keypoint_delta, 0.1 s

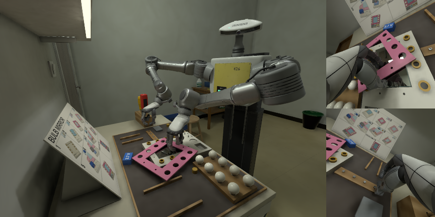R -108 363 849, -11 97 -22, -89 -20 -42, 2, tips 18 38 122, 19 64 124, 7 47 80, -11 44 71. L 49 377 627, 10 99 7, 68 -12 72, 45, tips 14 -20 134, 26 -81 135, 6 -82 135, -11 -43 71. Base. Camera 426, -1 29 96, 100 5 0

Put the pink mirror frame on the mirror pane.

R500500500496499498504501502t500499500i500500500m500500500r500500500 L500502500492500491509498509t501492500i500508500m500509500r500500500 B500500500
